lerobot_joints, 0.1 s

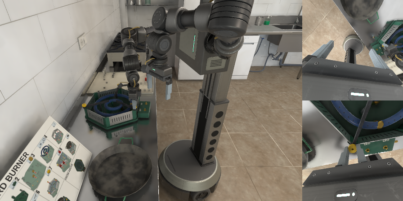R joints 84 -6 -109 81 -71 -2 17, 474 30 123, 0 0 -100, -33 -94 0, 23. L joints 132 48 -120 128 -75 23 -172, 418 323 384, 0 0 -100, 38 -93 0, 110. Torso joints 870. Base. Camera 643 986 790, -23 -81 -54, -96 28 -1
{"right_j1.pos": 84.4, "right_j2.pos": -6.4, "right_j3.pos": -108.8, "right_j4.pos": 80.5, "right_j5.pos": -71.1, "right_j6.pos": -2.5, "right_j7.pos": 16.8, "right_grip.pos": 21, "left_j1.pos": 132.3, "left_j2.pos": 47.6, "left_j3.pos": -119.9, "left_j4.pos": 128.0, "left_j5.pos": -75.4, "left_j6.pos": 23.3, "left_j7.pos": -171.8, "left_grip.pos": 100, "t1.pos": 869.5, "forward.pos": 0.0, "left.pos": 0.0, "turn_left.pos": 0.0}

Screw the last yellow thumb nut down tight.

{"right_j1.pos": 83.8, "right_j2.pos": -6.2, "right_j3.pos": -107.8, "right_j4.pos": 80.3, "right_j5.pos": -72.0, "right_j6.pos": -3.2, "right_j7.pos": 49.8, "right_grip.pos": 0, "left_j1.pos": 132.2, "left_j2.pos": 47.6, "left_j3.pos": -120.0, "left_j4.pos": 128.0, "left_j5.pos": -75.4, "left_j6.pos": 23.4, "left_j7.pos": -171.9, "left_grip.pos": 100, "t1.pos": 869.2, "forward.pos": 0.0, "left.pos": 0.0, "turn_left.pos": 0.0}
